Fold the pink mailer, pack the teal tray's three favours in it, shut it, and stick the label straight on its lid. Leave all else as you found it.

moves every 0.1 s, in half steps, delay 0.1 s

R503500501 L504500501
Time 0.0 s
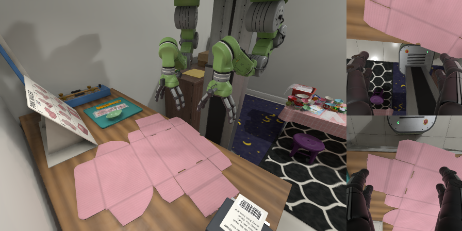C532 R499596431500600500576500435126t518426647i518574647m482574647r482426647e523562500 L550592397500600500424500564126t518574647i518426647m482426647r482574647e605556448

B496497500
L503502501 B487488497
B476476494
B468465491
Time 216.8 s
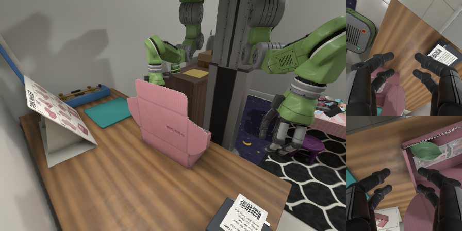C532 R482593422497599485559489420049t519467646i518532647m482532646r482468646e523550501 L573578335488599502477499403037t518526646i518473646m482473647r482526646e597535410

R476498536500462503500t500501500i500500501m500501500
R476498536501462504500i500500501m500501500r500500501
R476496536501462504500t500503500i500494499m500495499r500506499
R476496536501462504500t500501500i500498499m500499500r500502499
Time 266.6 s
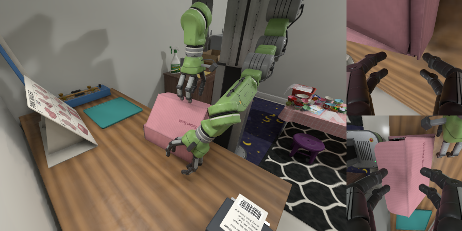C532 R522570394500600500439500421059t519462646i518538646m482537646r482463646e540524473 L510617354451586512567546442066t519541646i518459647m482459646r482541646e589544411

hold
hold
R509526515499496498500 L509488511497498502500
R514550525499494498500 L516486518497496502500
R514554525495496504500 L524488524498496501500
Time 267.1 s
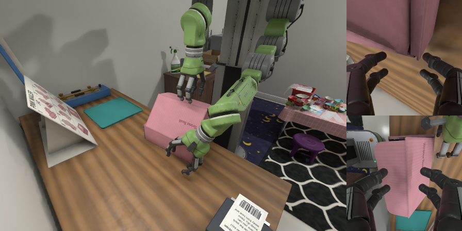C532 R523571395501600500440500420059t519462646i518538646m482537646r482463646e540525474 L510616354450586511567546442066t519541646i518459647m482459646r482541646e590545412

R509544518489498509500 L522492526498496501500
R506538511485498509500 L515496519
R503536508481500512500
R502536506480500513500
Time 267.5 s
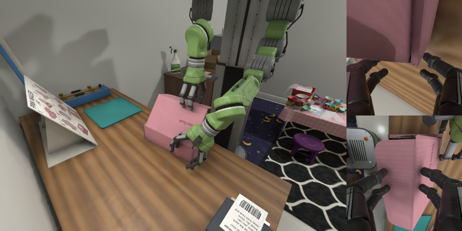C532 R525581398496600493442492419059t519462646i518538646m482537646r482462646e542535480 L514614357449586508569546443066t519541646i518459647m482459646r482541646e594548417

R502536506478500514500
R502534506480500513500
R502532506484500512500
R498528501489500509500
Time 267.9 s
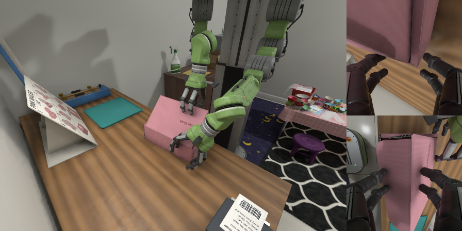C532 R524588397486597479443475422060t519462646i518538646m482537646r482461646e545545489 L514614357449586509568546443066t519541646i518459647m482459646r482541646e594548417

R496526498492500506500
R499526498491500505500
R502526503489500506500r500502501
R503524508489500509500
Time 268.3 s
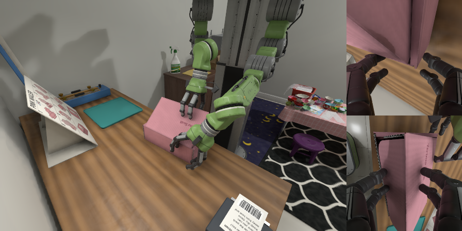C532 R524593396481594473445467424060t519462646i518538646m482537646r482461646e546549492 L514614357449586508569546444066t519541646i518459647m482459646r482541646e594548417

R505522509487500510500
R505520509488500507500
R505518509489500506500
R505516506492500506500t500501500r500502500
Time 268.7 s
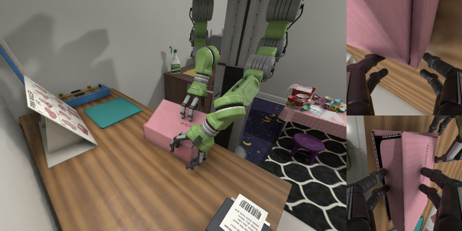C532 R524597397475590465447457427060t519462646i518538646m482537646r482462647e547554499 L514614357449586508569546444066t519541646i518459647m482459646r482541646e594548417

R505516506t500501501
R503516508r500502500
R503516508
Ri500500501
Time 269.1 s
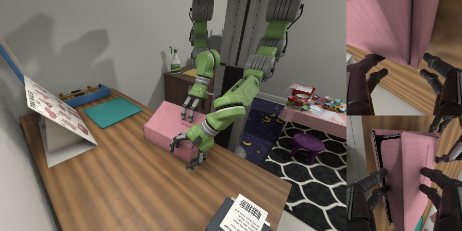C532 R524599397473589463448454428060t519462647i518538646m482538646r482462647e548555501 L513614357449586508569546444066t519541646i518459647m482459646r482541646e594548417

Rm500500501
Ri500499501
R502506503t500502499r500503499
Rt500504499i500496500m500496500r500505499
R502502506506500495500t500508499i500490499m500490499r500510499
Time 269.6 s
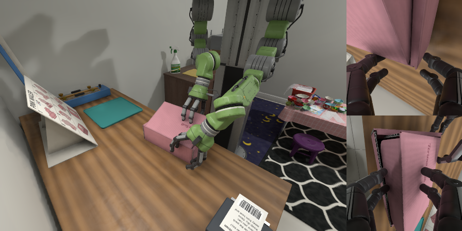C532 R525600398473589462448454428061t519462647i518539647m482539647r482462647e548556501 L513614357449586508569546444066t519541646i518459647m482459646r482541646e594548417

R503500508513500490500t500507499
R503498508517500489500m500490499r500508499e487488441 Le477486470
R506498508517500489500
R506498511520500487500r500505499
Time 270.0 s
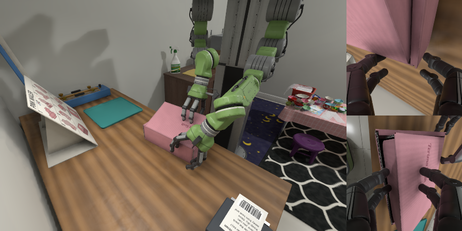C532 R525600398479593470446463425054t519466646i518536647m482536647r482466647e547554498 L514614357449586508569546444066t519541646i518459647m482459646r482541646e594548417

R506498511522500486500m500493499
R507502512522500486500
R507504512522500486500
R507506512522500486500t500501500i500497500m500497500r500501500
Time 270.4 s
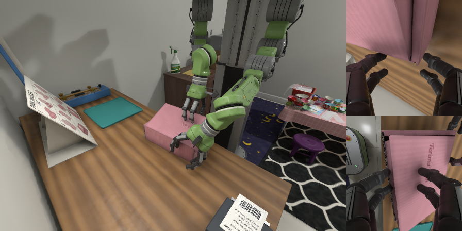C532 R526599400488598484443480421048t519468646i518533646m482533646r482469646e546550491 L514614357449586508569546443066t519541646i518459647m482459646r482541646e594548417

R507506512519500485500t500497501i500503501m500503501r500496501
R507510512516500488500
R506510511511500491500i500503500m500503500
Rt500499500i500502500m500502500
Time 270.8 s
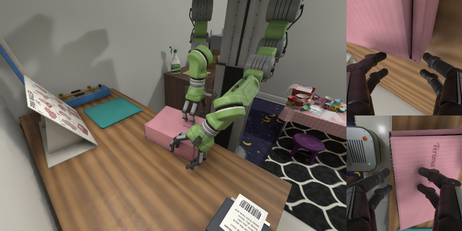C532 R528600402498600496442496419052t519466647i518535647m482535647r482467647e544545485 L513614357449586508568546443066t519541646i518459647m482459646r482541646e594548417

hold
R502500506
R503506508502500499500
R505512514504500499500i500499500m500499500
R508520517504500499500
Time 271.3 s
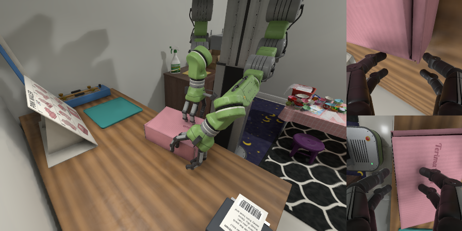C532 R528601402499600498441498419055t519466647i518536647m482536647r482466647e543544484 L514614357449586508568546443066t519541646i518459647m482459646r482541646e594548417

R508524517m500498500
R507518512i500497500m500498500
Ri500496500
R502504506
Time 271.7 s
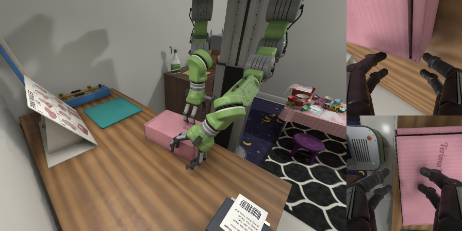C532 R529604404499600500441499419055t519466647i518537647m482535647r482466647e544545485 L514614357449586508568546443066t519541646i518459647m482459646r482541646e594548417

Ri500496499
Ri500496499
R502506506i500496499
R502508506i500499500
R502510506i500501501
Ri500502501
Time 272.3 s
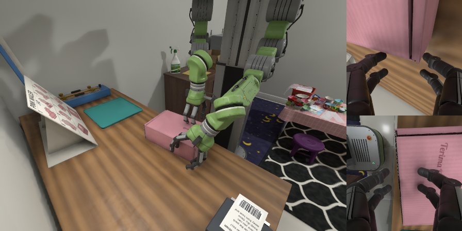C532 R529604404499600500441499419051t519466647i518532646m482535647r482466647e544545485 L514614357449586508568546443066t519541646i518459647m482459646r482541646e594548417

R502506506
R502508506
Ri500502500
R501504504i500502500
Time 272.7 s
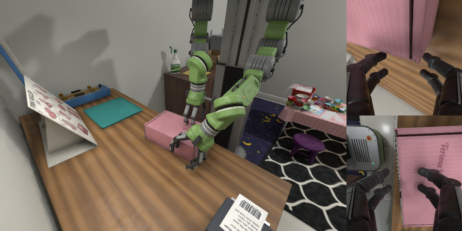C532 R529606404499600500441499419052t519466647i518533647m482535647r482466647e544546485 L514614357449586508568546443066t519541646i518459647m482459646r482541646e594548417

hold
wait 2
R502504506i500502500
R502508506
R502510506m500501500
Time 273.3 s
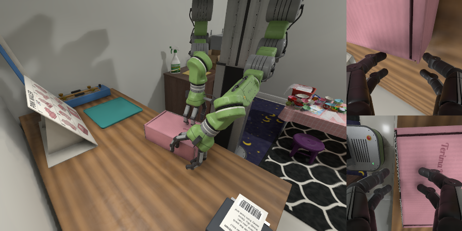C532 R529606404499600500442499419053t519466647i518535646m482534647r482466647e544546485 L514614357449586508568546443066t519541646i518459647m482459646r482541646e594548417

R502510506i500501501
R502510506
R502512506
hold
Rm500502501
hold
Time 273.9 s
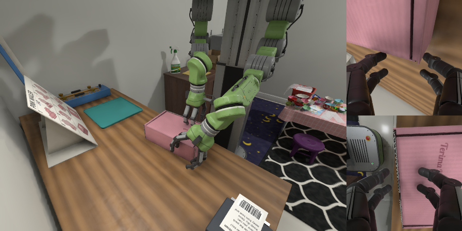C532 R529606404499600499441498419052t519466647i518533646m482533646r482466647e544546485 L514614357449586508568546443066t519541646i518459647m482459646r482541646e594548417

Ri500503501m500503501
Rt500501500i500501501m500501501r500502500 L504498505
R503492508t500502499i500498500m500498500r500503499 L512472493
R501468507t500509498i500488498m500488498r500513497 L523436477t500499500i500501500m500501500r500499500
R495448504t500516496i500477494m500477494r500522494 L532422473500496503500t500497500i500505500m500505500r500495500
R488446507500500497500t500522494i500469490m500470490r500530490 L538432478501490507500t500499500i500501500m500501500r500499500
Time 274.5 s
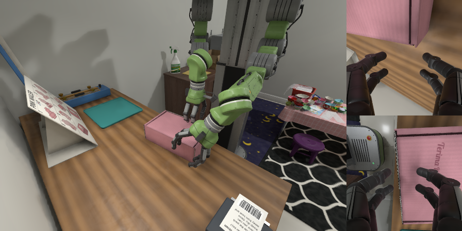C532 R529602404499600499442499419040t519471645i518527645m482527646r482473645e544545485 L516605353449586508569546444065t519541646i518459647m482460646r482541646e595545416

R461458512t500498502i500503502m500503502r500497502 L543454487503482513500t500498500i500502500m500502500r500498500
R429474517499500496500t500494503i500507504m500507504r500493504 L544470491502476519500t500490499i500513498m500513498r500487498
R409486517499500496500t500499502i500502503m500502503r500498503 L542482495502472522500t500497500i500503500m500503500r500497500
R402490518499500496500t500501501i500502502m500502502r500498502 L542484495503470523500t500499500i500502500m500502500r500498500
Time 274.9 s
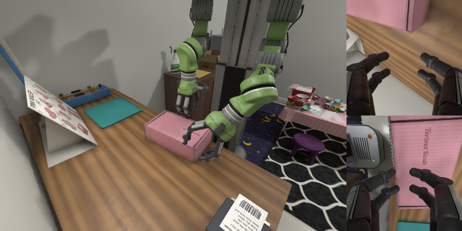C532 R518594406502600499441500419026t519477646i518519645m482519645r482481645e540540484 L524596349440580501571554454051t519534646i518467646m482467646r482533646e602545418

R399490517496500495500t500503501i500499502m500500502r500500502 L543484497503470523500t500492499i500511499m500510499r500489499
R402490518496500495500t500502501i500501502m500501502r500499502 L543482497503472523500t500497500i500503500m500503500r500497500
R404490519498500497500t500504501i500497501m500497501r500503501 L543482497503472523500t500496501i500504501m500504501r500496501
R404488519498500497500t500504500i500496500m500495500r500505500 L545482496503470523500t500498500i500503500m500503500r500497500
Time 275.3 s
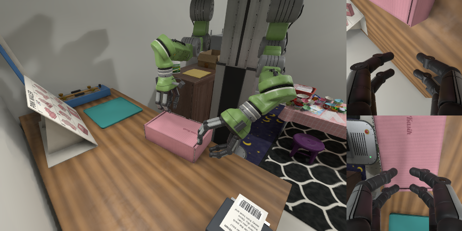C532 R494591409507600497442502419019t519482647i518517647m482517647r482483647e529538482 L534590346427567486568568473042t519530646i518472646m482472646r482528646e613551429

R404490519498500497500t500505500i500494500m500494500r500505500e427488455 L545486496502470522500t500490498i500515497m500514497r500486497e502506493
R405490518498500497500t500505500r500504500 L545488496502470522500t500497500i500503500m500502500r500498500
R433492514t500506498i500491497m500491497r500508497 L546496494503470523500t500497501i500500501m500501501r500500501
R475496510t500501500i500499500m500499500r500501500 L548504490503470523500t500498500i500503500m500502500r500497500
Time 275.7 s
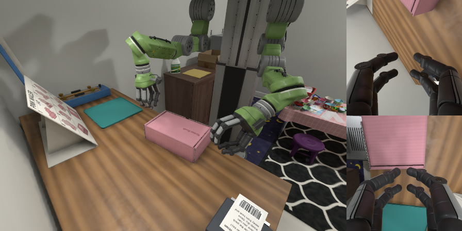C532 R474588412510599496442503419006t519488646i518510646m482510646r482489646e518535480 L542587343422556471560579489031t519525646i518478646m482478646r482522646e619554438

Rt500501500i500501500m500501500 L552514485502472522500t500500501i500499501m500499501r500501501
L555522483502472522500t500498500i500503500m500502500r500497500
L555530480503470523500t500500501i500497501m500498501r500503501
R504502505 L556534477503470523500t500499500i500498500r500501500
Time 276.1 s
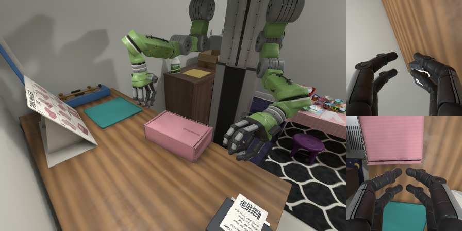C532 R474588412509599496442502419006t519489646i518511646m482511646r482489646e518535480 L552590339422545458549587501027t519523647i518480646m482479646r482521646e622557443

L556538477502470522500r500502500
L556538477502470522500
L556538477502470522500
L556536477502470522500
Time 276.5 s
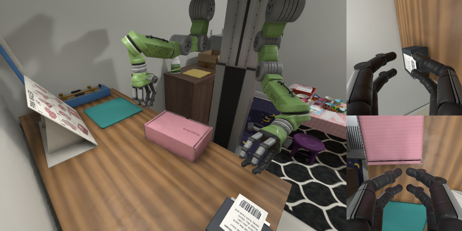C532 R474588412509599496442502419006t519489646i518511647m482511646r482489647e518535480 L563597332426534442533594513029t519523647i518477647m482478647r482522646e624562447

L544538476502474519500
R505502506 L528540474501480514500
L504542469499488508500
L487546467500494503500
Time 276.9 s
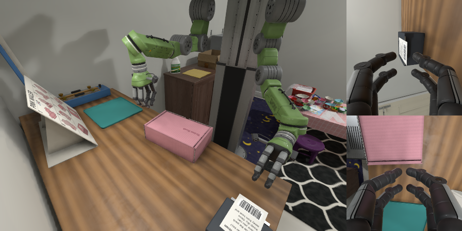C532 R474588412509600496442502419006t519489646i518511647m482511646r482489647e518535480 L571605325433526431518597518029t519523647i518477647m482478647r482523646e624567447

L484532477
hold
L501502504
hold
